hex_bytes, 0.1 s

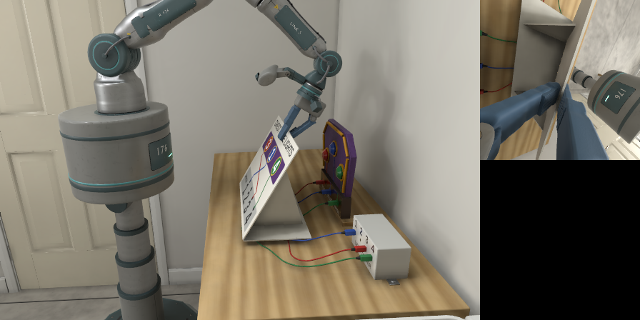R 124 306 1098, -51 86 -1, -86 -51 -1, 2. Base. Camera 562, -1 32 95, 100 3 0

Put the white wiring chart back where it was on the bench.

8017F981D800800800FFF800800800
